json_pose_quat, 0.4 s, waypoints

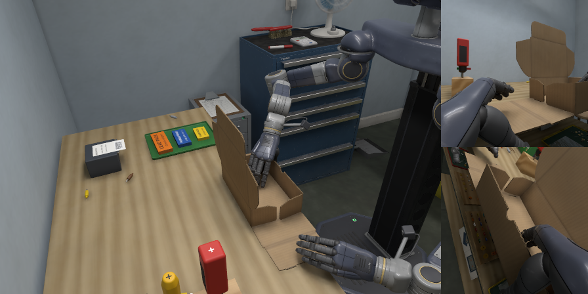R 495 -58 814, 4 2 -100, 75 66 4, 96, tips 15 -12 123, 21 105 124, 4 106 125, -13 106 122, -28 105 102. L 512 262 817, 29 -82 -50, -78 10 -62, 96, tips 15 12 123, 21 -106 124, 4 -106 125, -13 -107 122, -28 -104 102. Base. Camera 895 700 1480, -25 -80 -54, -94 33 -6
{"right": {"position": [0.495, -0.058, 0.814], "rotation": [0.012, 0.411, 0.911, 0.019], "gripper": 0.096, "thumb": [0.015, -0.012, 0.123], "index": [0.021, 0.105, 0.124], "middle": [0.004, 0.106, 0.125], "ring": [-0.013, 0.106, 0.122], "little": [-0.028, 0.105, 0.102]}, "left": {"position": [0.512, 0.262, 0.817], "rotation": [0.108, 0.458, -0.734, 0.490], "gripper": 0.096, "thumb": [0.015, 0.012, 0.123], "index": [0.021, -0.106, 0.124], "middle": [0.004, -0.106, 0.125], "ring": [-0.013, -0.107, 0.122], "little": [-0.028, -0.104, 0.102]}, "base": [0.000, 0.000, 0.000]}

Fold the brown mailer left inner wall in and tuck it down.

{"right": {"position": [0.491, -0.059, 0.806], "rotation": [0.000, 0.408, 0.913, 0.001], "thumb": [0.016, -0.012, 0.123], "index": [0.021, 0.106, 0.124], "middle": [0.006, 0.099, 0.127], "little": [-0.028, 0.104, 0.103]}, "left": {"position": [0.537, 0.271, 0.817], "rotation": [0.052, 0.400, -0.706, 0.583], "thumb": [0.015, 0.013, 0.123], "little": [-0.028, -0.104, 0.103]}}
